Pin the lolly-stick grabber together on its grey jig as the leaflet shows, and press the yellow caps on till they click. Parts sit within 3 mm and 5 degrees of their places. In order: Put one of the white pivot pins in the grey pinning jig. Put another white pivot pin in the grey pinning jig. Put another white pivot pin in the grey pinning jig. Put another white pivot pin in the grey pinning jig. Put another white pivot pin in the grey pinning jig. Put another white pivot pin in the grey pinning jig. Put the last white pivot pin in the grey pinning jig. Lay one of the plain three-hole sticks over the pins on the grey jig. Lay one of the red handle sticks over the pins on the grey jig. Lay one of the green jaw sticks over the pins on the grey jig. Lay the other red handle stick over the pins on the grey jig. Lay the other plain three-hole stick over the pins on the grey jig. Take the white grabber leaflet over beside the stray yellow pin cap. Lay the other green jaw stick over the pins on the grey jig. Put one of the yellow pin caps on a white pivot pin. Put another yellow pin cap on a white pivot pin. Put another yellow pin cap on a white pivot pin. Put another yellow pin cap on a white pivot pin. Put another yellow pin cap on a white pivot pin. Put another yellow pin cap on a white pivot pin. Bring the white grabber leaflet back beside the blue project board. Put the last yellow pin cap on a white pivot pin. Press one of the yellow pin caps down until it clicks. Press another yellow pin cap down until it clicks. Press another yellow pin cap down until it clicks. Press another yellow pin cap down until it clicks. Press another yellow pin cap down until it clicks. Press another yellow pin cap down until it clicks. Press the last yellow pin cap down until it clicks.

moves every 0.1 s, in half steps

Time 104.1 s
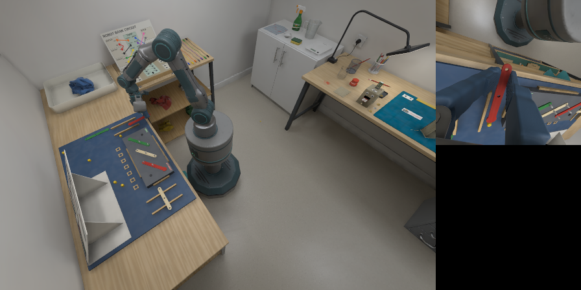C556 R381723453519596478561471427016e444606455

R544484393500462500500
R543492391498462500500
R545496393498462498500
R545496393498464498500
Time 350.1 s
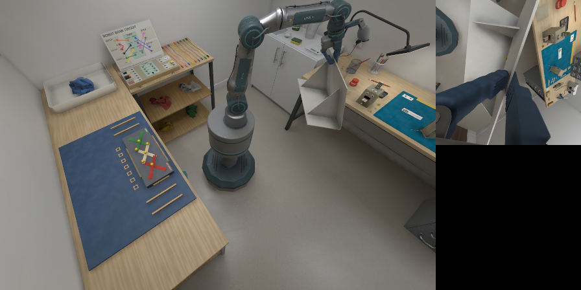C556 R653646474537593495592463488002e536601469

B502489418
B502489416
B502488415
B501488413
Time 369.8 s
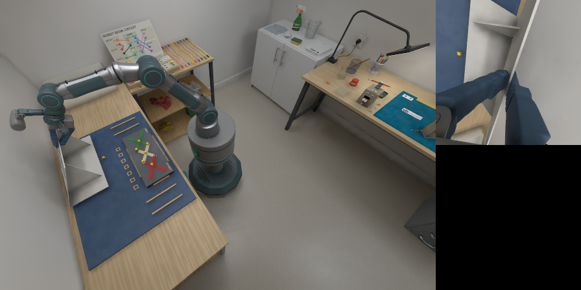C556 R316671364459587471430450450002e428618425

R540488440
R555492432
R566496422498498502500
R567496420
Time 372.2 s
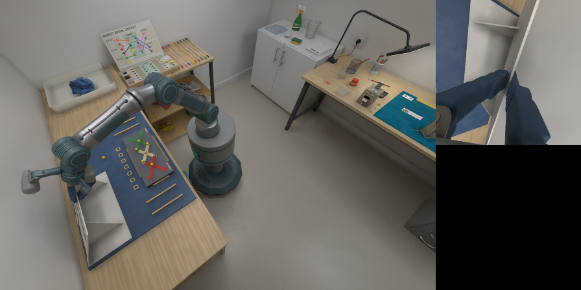C556 R361676304460587470430450449002e443620401

R501496504
hold
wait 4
R499494506
hold
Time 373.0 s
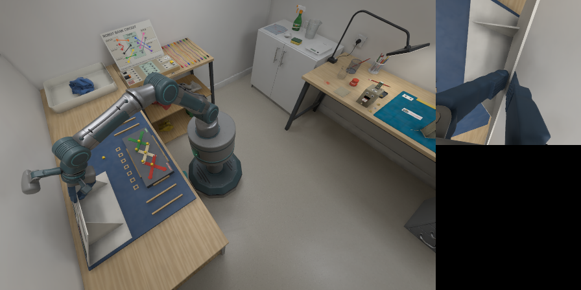C556 R361676304460587470430450449002e443620401

hold
hold
R500496502500500500526
hold
R501496504
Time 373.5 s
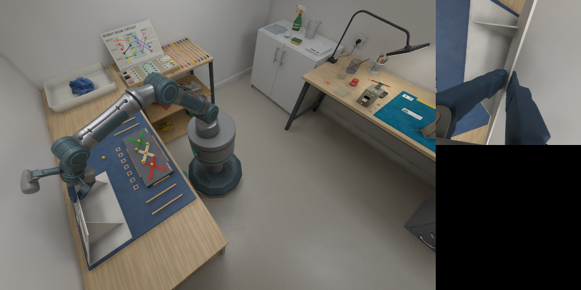C556 R361675305460587470430450449015e443621401

R501498504500500502500
hold
hold
hold
hold
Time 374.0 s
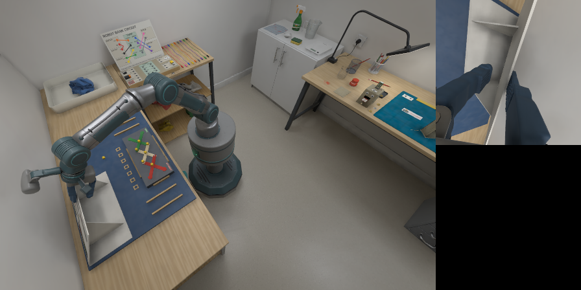C556 R361675305460587470430450449032e443620401

R496494501
R494488497
R496478501
R505470505
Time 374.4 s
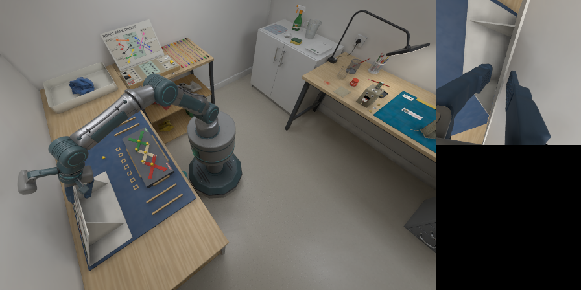C556 R360674304460587470430450449032e442621400

R512458512
R518454516
R518456516
R514464514
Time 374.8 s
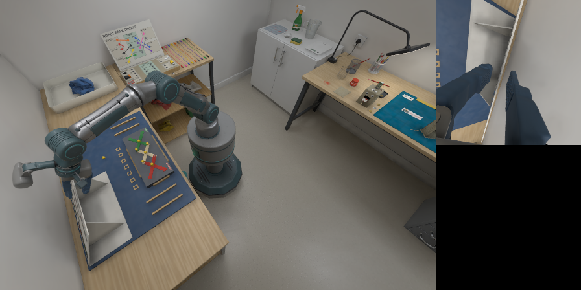C556 R363666306460586470430450449032e444619402

R510476511
R505482507
R505490505
hold
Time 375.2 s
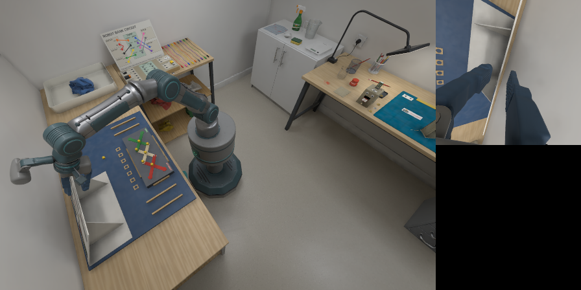C556 R364662307460587470430450449032e445618403

hold
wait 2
R494498515502506498503
R486500530501514496500
R473502554503528492500
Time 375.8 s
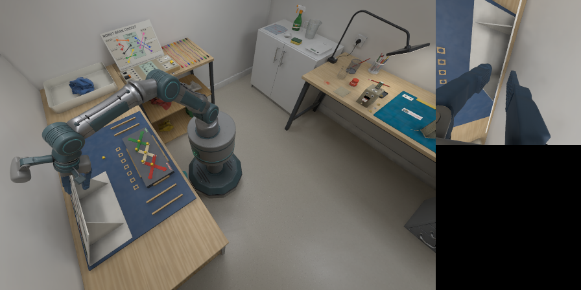C556 R363662309460587473428451451035e445618403

R462504578507540489500
R455506595508548485500
R450508602508552483500
R450508606505554481500
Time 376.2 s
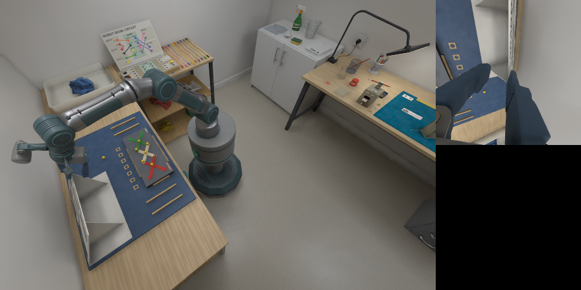C556 R355664327463592489411461475035e440619405

R450508606503556481500
R450508606503556481500
R450508606501554480500
R452510604499554480500
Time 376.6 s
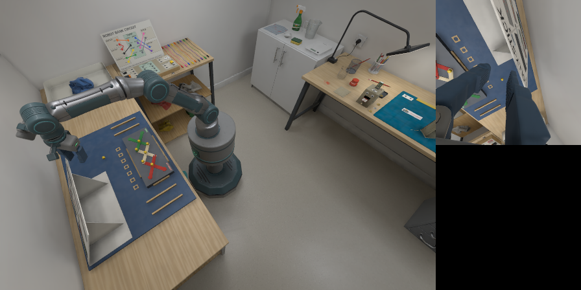C556 R344666348474597502404474511035e431623408

R452508604497556482500
R454508601496556482500
R453508597494552483500
R456510589492548485500
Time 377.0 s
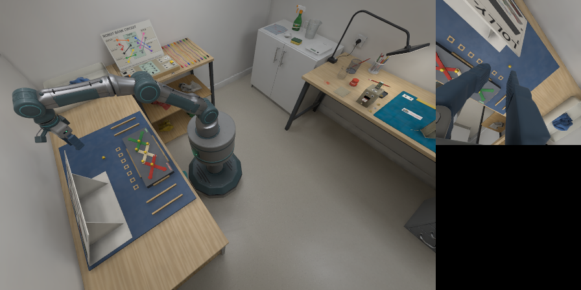C556 R335668368489599505413488548035e420628413

R462518578492544487500
R473544564492540489500
R479574549493534491500
R485596534495524495500
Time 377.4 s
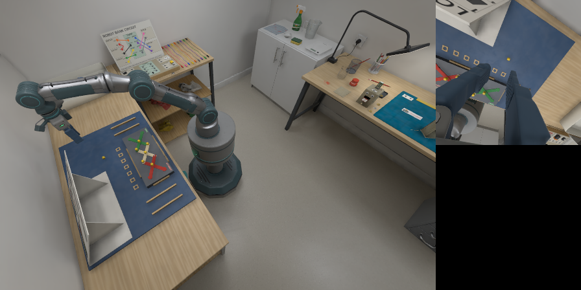C556 R328677381498600501430498571035e413630420

R489604524497514496500
R494608515
R498608512
R499604508500500502500
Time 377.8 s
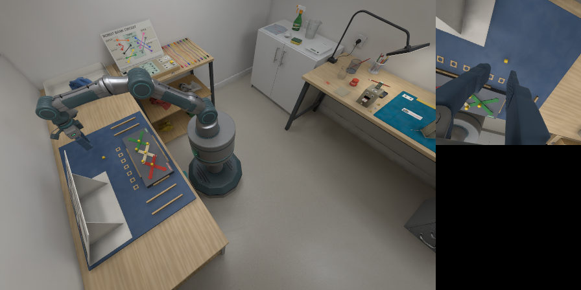C556 R326699385501600500434501576035e413630422

R501600506
R500592502
R502578502
R502562502
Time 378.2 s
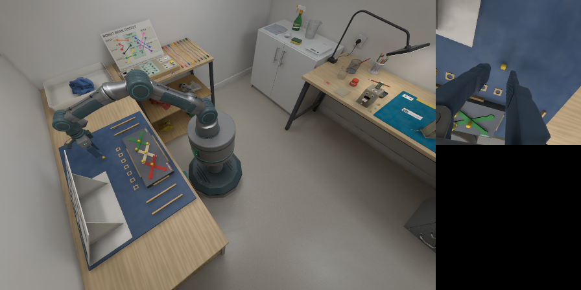C556 R325719386500600500435500576035e411632422

R502548502
R502532500
R504516499
R504506499
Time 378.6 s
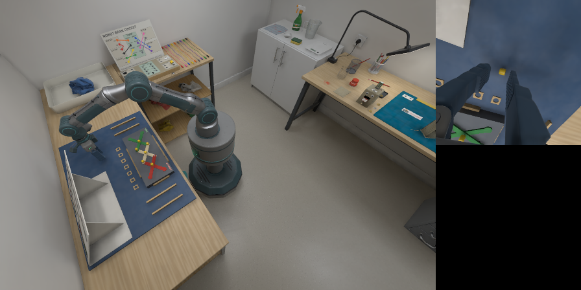C556 R325727386500600500435500576035e409634421

hold
hold
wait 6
R504498497
hold
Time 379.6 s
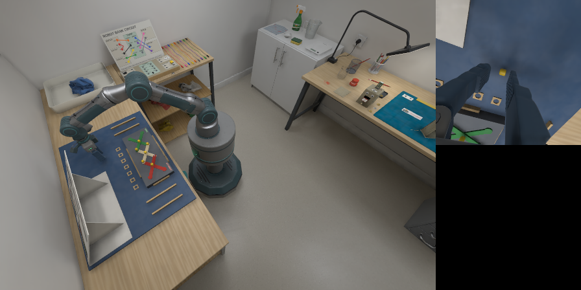C556 R325727386500600500435500576035e409634421

hold
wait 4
R507498495
R513498492500498500500
R515498492
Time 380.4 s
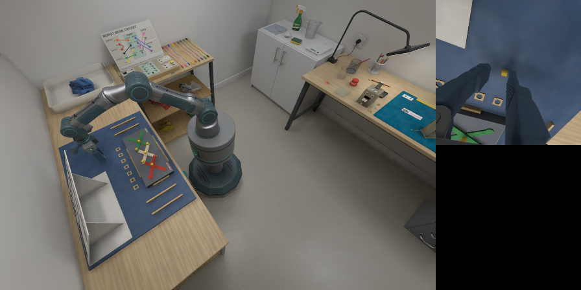C556 R326728385500600500434500575035e410633421

R511498494
hold
hold
hold
hold
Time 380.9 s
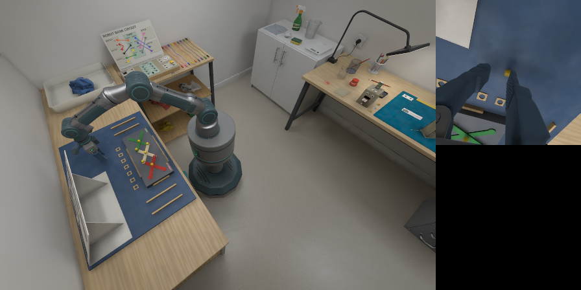C556 R328728384500600500434500575035e410633421

hold
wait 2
R502504500
R502510500
R502514500
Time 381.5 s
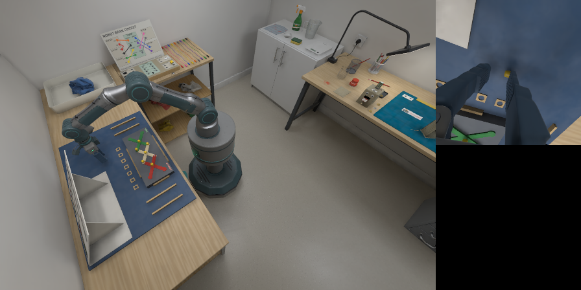C556 R327729384500600500434500575035e410633420

R502510500
R504508499
hold
hold
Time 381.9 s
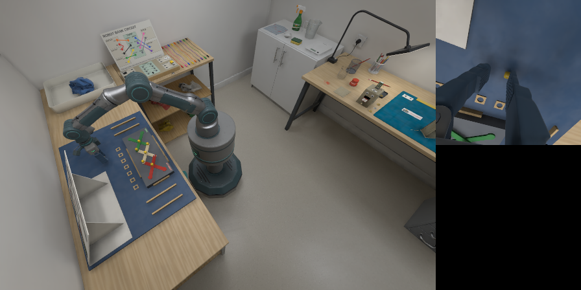C556 R328731384500600500434500575035e410634420

R502504500
hold
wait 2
R500502502
R499502504
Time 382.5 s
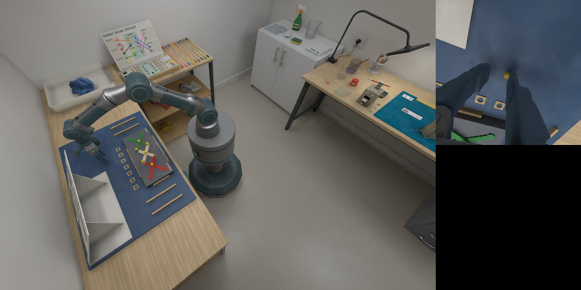C556 R327731384500600500434500575035e410634420

R497502508
R495502509
R495504509
R495506507
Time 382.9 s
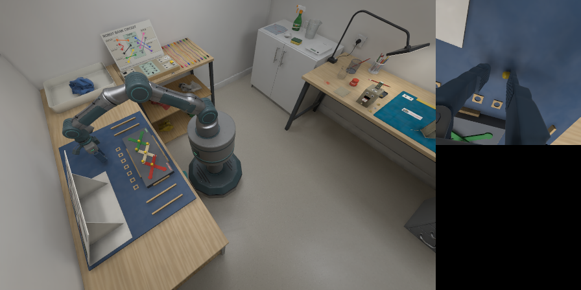C556 R326730386500600500434500575035e409634421

R497506506
R499506504
R499504504
R499500506
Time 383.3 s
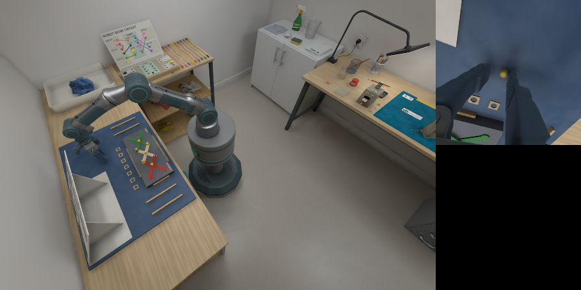C556 R325732387500600500434500575035e408635421

R497490508
R499484506
R499480504
R500478502
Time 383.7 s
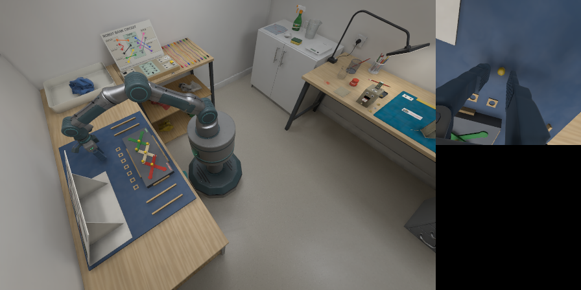C556 R324730388500600500434500575035e408635422

R500480502
R502486500
R502492500
hold
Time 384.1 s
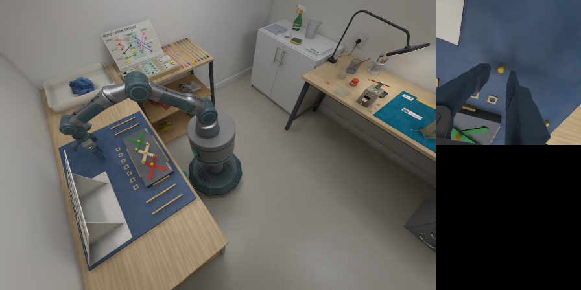C556 R324727388500600500434500575035e408634422

hold
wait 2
R504498499503494504486
R506498497507486507500
R509496495512476512500
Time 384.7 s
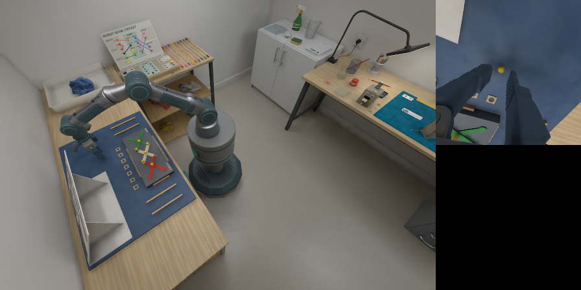C556 R324727388498600502431497572023e409633422

R509494491517466518500
R511494490517462522500
R509494491515464522500
R507494493511470519500
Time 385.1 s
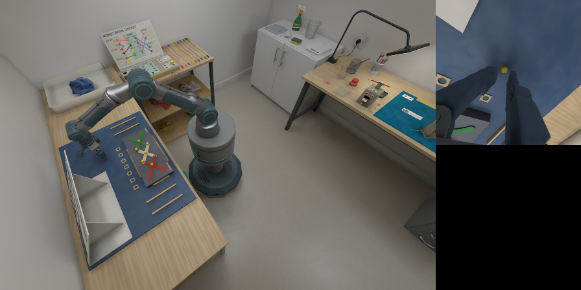C556 R326727386483598511417480552021e416628419

R507496493508476515500
R505498495505484509500
R504496497503490506500
R502496500501496504500
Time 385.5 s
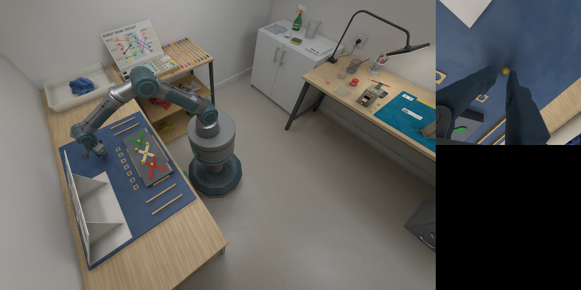C556 R326727385474596512413471540021e420626419

hold
hold
hold
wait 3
R498506502
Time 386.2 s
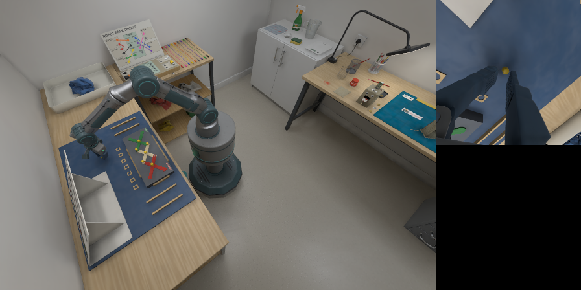C556 R326727385473596512413471539021e420625419

R495516505
R491524505
R493524505
R496520503
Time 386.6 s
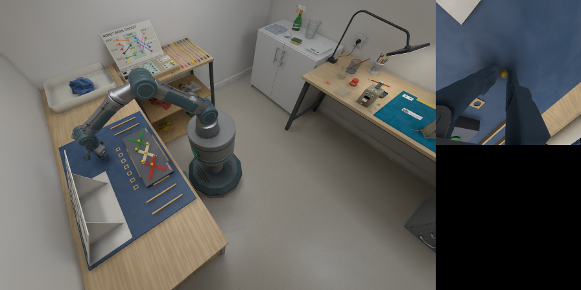C556 R324732386473596512413471539021e418627418

R500516502
R502510502
R502506502
hold
